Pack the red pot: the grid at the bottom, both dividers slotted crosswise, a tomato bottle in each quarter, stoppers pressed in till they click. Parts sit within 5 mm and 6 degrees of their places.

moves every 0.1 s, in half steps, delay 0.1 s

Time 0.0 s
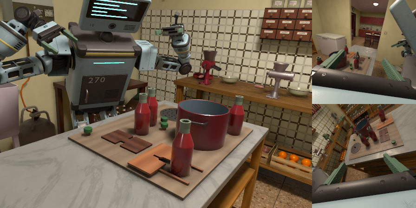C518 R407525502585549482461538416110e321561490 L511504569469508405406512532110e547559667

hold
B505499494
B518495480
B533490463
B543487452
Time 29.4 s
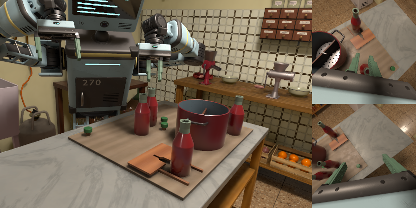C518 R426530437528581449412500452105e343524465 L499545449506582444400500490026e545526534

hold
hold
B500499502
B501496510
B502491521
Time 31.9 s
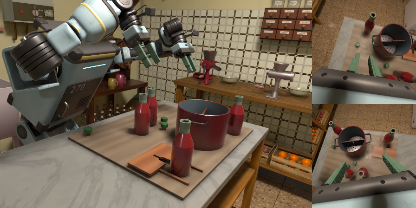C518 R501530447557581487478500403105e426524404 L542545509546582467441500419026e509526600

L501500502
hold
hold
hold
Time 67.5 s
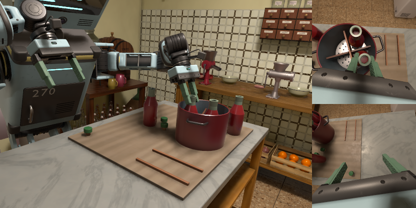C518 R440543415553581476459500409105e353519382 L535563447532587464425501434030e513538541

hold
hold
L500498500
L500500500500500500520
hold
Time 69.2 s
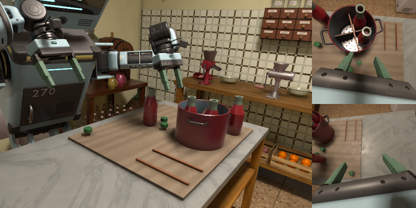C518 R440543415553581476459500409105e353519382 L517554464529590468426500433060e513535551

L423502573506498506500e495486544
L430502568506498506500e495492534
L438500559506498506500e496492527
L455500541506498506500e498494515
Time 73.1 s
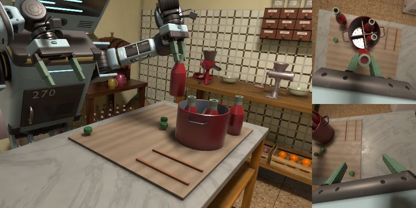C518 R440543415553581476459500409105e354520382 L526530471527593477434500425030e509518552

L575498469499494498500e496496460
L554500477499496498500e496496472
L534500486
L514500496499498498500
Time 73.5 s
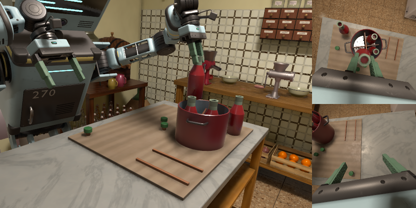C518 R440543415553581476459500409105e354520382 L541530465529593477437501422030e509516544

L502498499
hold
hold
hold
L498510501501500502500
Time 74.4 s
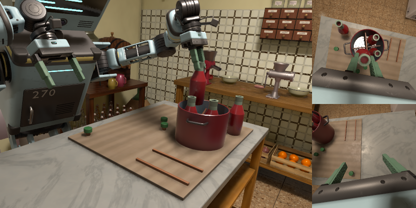C518 R440543415553581476459500409105e353520382 L542536465529593478437500422030e510519544

L498568501
L498574501
L498574501
L498566501
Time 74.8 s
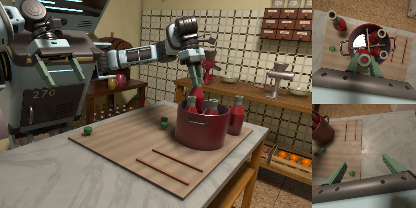C518 R440543415553581476459500409105e353520382 L541552465528593477437500422030e512527548

L498556501
L498536501
L498520501
L498506501
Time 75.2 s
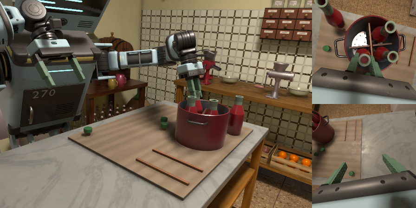C518 R440543415553581476459500409105e353520382 L541563465528593478437500422030e513533551

hold
hold
L500502500501500502520
hold
hold
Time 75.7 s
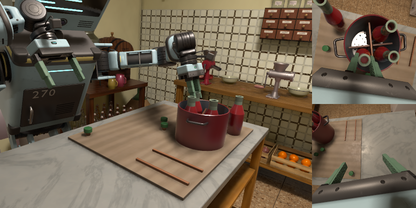C518 R440543415553581476459500409105e353520382 L541564465528593477437500422031e513533551

hold
L500498500
L498488501
L498474504499500498500
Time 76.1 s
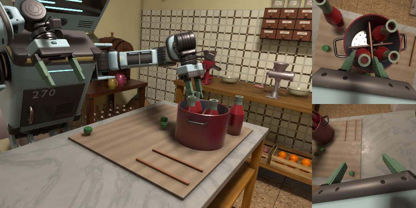C518 R440543415553581476459500409105e353520382 L541564465528593478437500422050e513533551

L511454510498500497500
L531444516496498493500e495472508
L566454518490496488500
L597474522487494483510
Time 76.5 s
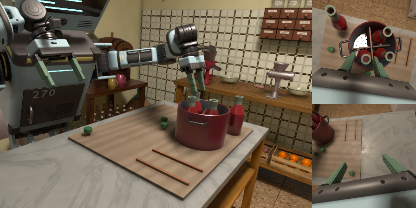C518 R440543415553581476459500409105e353520382 L544555467530592476438500422050e512529552

L612494524485494481500
L611506522484496479500
L603516520487496480500
L586518516488496481500
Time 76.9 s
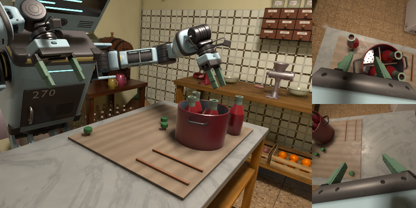C518 R440543415553581476459500409105e354520382 L566552472543584468441500420060e513531556

L562518512491496486500
L538512507493498493500
L515506502
hold
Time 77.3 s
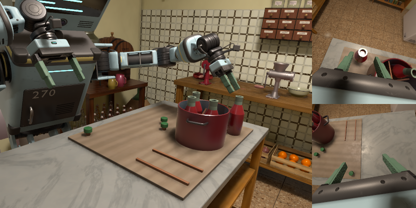C518 R440543415553581476459500409105e353520382 L580556475552578464443500418060e513535558

hold
L503510498
L510522494502498499500
L517536489
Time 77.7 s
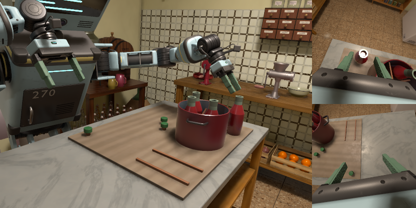C518 R440543415553581476459500409105e353520382 L581556475552577463443500418060e513535558

L519542485
L519538488
L514526491
L504512495
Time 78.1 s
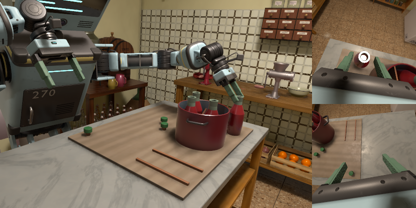C518 R440543415553581476459500409105e353520382 L585565473553577465443501418060e513538555

hold
L500500500
L501500502500500500460
L500500500500500500460
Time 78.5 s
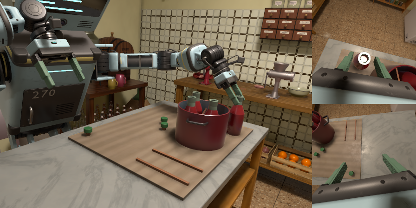C518 R440543415553581476459500409105e354520382 L586566472553577464443501418060e514539554

L500500500500500500460
L500500500500500500460
hold
hold
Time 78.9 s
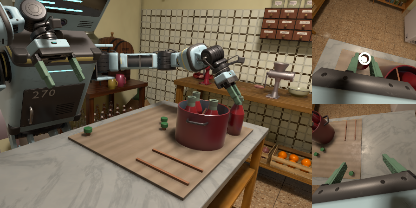C518 R440543415553581476459500409105e354520382 L586566472553577464443501418030e514539554

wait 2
L500488500
L500472500
L499440498
L496418498e494462487
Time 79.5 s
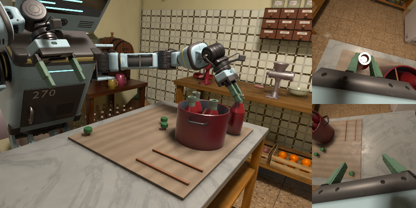C518 R440543415553582476459500409105e354520382 L586563472552578465443501418030e514538554

L493396497499502498500e493452481
L490388495499504498500e491450475
L478390488e487448475
L461402480499504498500
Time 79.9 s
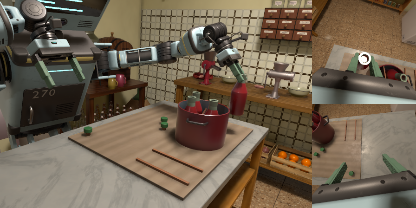C518 R440543415553581476459500409105e353520382 L584541471552577464442501419030e512529549

L436434467499504498500
L418464457497504499500
L415488457500506500500
L423496461
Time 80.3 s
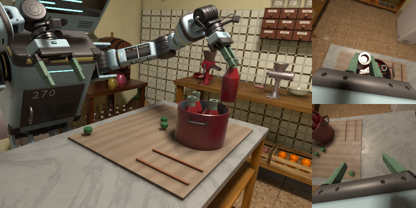C518 R440543415553581476459500409105e354520382 L570529463551577462439501420030e510522546

L444498472
L466498484499502498500
L486498492
hold
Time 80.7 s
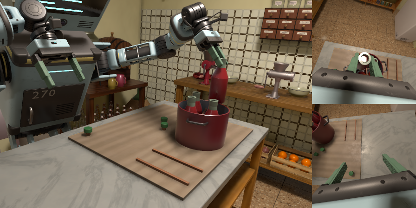C518 R440543415553581476459500409105e354520382 L560529458551577461438501422030e510521545

hold
hold
L498508504498500501500
L498522504
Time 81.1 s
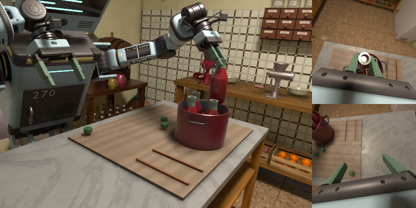C518 R440543415553581476459500409105e354520382 L560530457551577461438501422030e510521545

L499536503
L500544500
L498558501
L499570503
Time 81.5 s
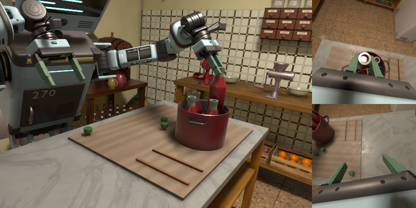C518 R440543415553581476459500409105e354520382 L560539458550577460438500422030e511525548

L499576503
L498572501
L497566499e504524514
L498554501e502518511
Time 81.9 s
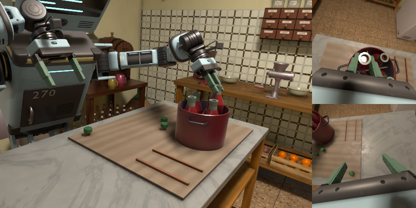C518 R440543415553581476459500409105e354520382 L559555458550577460438500422030e513533552

L498538501e502512506
L499524503
hold
L498498501
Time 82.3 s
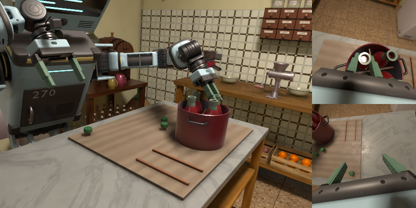C518 R440543415553581476459500409105e353520382 L559563458550577460438500422030e513536554

hold
hold
L500500500500500500521
hold
hold
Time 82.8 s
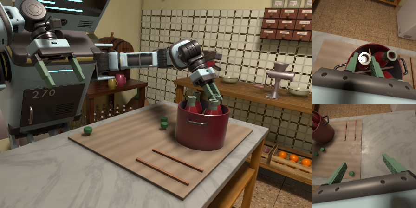C518 R440543415553581476459500409105e353520382 L559563458550577460438500422042e513536554

hold
L498496501
L493486504
L484468508500502500500
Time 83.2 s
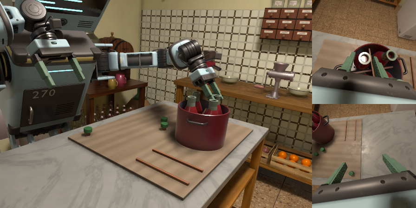C518 R440543415553581476459500409105e353520382 L559562458550577460438500422051e513536554

L468448509501504502500
L444444505501506502506
L418452498504510502500
L400466492504514502500
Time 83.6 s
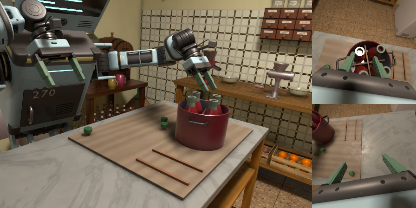C518 R440543415553581476459500409105e353520382 L550552460548577459435500424057e513533555

L391480489504516502500e496478498
L391498489505516504500
L391510489505514504500
L394524489505514504500
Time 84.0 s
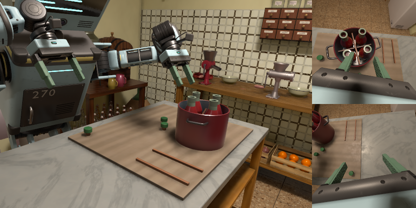C518 R440543415553581476459500409105e354520382 L526549457542580456427501432057e512529555

L396534490505516504500
L396540490505516504500
L398544492504514502500e500500474
L399546491502514503500
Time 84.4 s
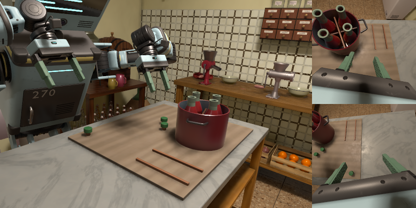C518 R440543415553581476459500409105e353520382 L504556455535582455420502441057e512529550

L399546491503514505500
L401546490505514504500
L401546490504514502500
L399546491504514502500e488502436
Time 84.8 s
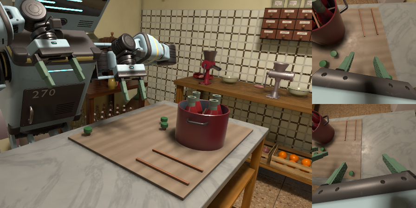C518 R440543415553581476459500409105e353520382 L482566453529584453414501449057e512530542

L400546492504514502500
L400544492504514502500
L399544491505514504500
L405544492505514504500
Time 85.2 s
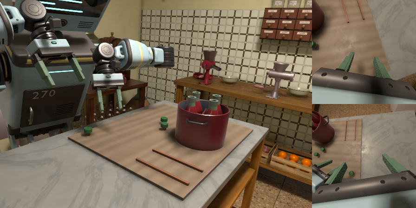C518 R440543415553581476459500409105e354520382 L460576451522585453409501459057e509532527

L416540492502512503500
L433532495501510502500e472510444
L456520497501506502500e479504463
L476510499501504502500e492500484
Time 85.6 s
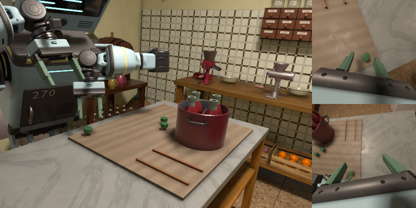C518 R440543415553581476459500409105e354520382 L443583449517587453406500466057e503535511

hold
hold
hold
L500500500
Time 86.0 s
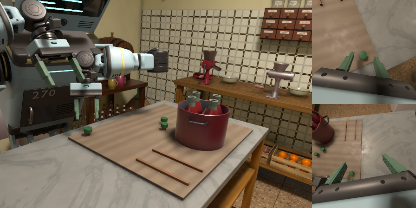C518 R440543415553581476459500409105e354520382 L441584449516587453405500467057e502535509

L499504498
L502512496
L505526492
L504538488
L504538488
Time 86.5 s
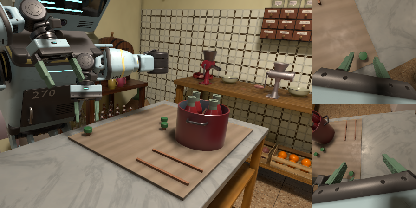C518 R440543415553581476459500409105e354520382 L442587448516587453406500467057e502537509

L504530491
L503518493
hold
hold
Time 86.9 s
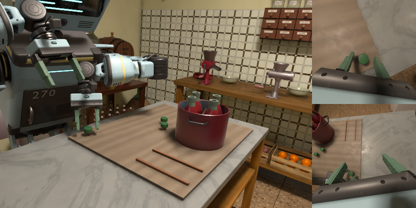C518 R440543415553581476459500409105e354520382 L442594446516587453406500467057e502542508

L500498500500500500460
L500498500500500500460
L500500500500500500460
hold
hold
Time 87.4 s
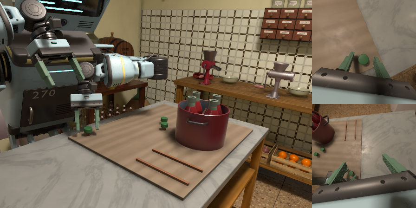C518 R440543415553581476459500409105e354520382 L442594446516587453406500467057e502542508

hold
L500500500500500500460
L500500500500500500469
hold
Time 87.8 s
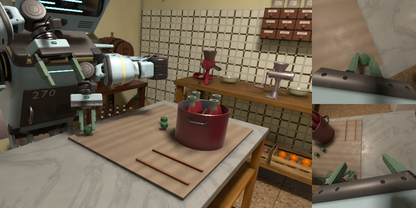C518 R440543415553581476459500409105e354520382 L442594446516587453406500467028e502542508

hold
L501488502
L506476501
L522460498500498500500
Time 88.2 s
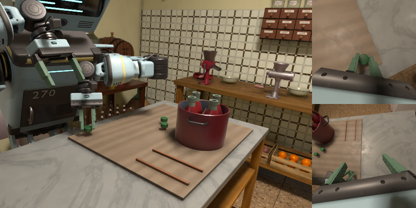C518 R440543415553581476459500409105e354520382 L443592446516587453405499467028e502541508

L543448496500494500500e517468534
L566446496500492500500e522466550
L585448496500490500500e528476563
L594450495500490500500e525482562
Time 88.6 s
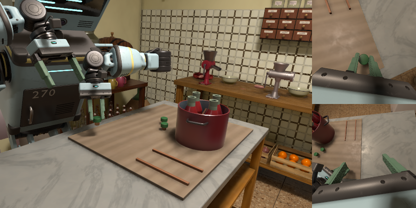C518 R440543415553581476459500409105e353520382 L454582446518587454407500463028e505535515

L596450494500490500500e519484559
L593450493500490500500e514482552
L594452495500488500500e509482544
L594450495499488498500
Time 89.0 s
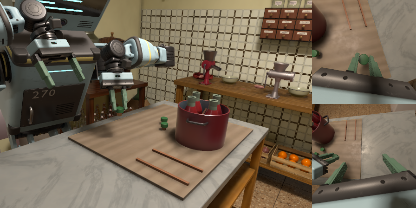C518 R440543415553581476459500409105e353520382 L474571444521587456410499456028e510531528

L594450495499490498500
L594452495500490500500
L594452495500490500500
L593452493499490498500
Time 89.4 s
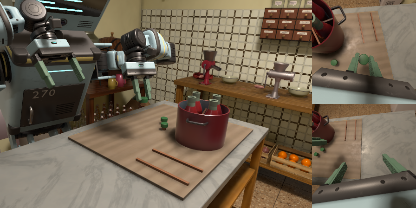C518 R440543415553581476459500409105e353520382 L495560444525587458414500449028e511529536

L594454495499488498500
L597460495500488500500
L598464494500490500500
L598468494501490497500
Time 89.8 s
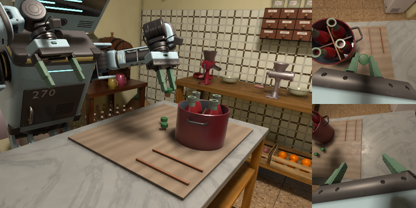C518 R440543415553581476459500409105e353520382 L516551443528587460418499442028e511527538

L598474494501488497500e494488487
L592482496499488498500e494488487
L579488494499490498500
L556494495
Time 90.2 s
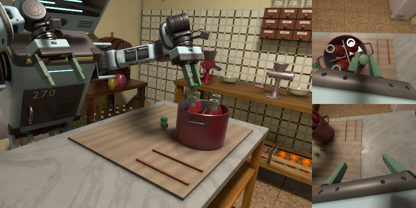C518 R440543415553581476459500409105e354520382 L537546442532587463423500436028e510524535

L534498497500496500500
L516500499
hold
hold
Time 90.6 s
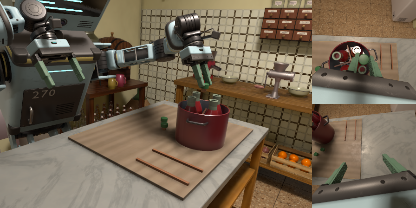C518 R440543415553581476459500409105e354520382 L543545441533587463425500434028e509524532

hold
L512502500
L525506498499500498500
L540516496
L547524496
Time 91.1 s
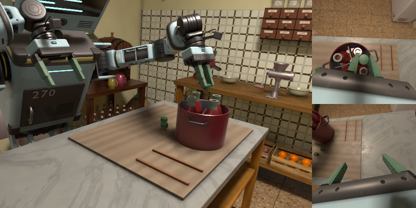C518 R440543415553581476459500409105e354520382 L546546441533587463425500434028e509524532

L534528497
L512528500
L503524501
L500522500
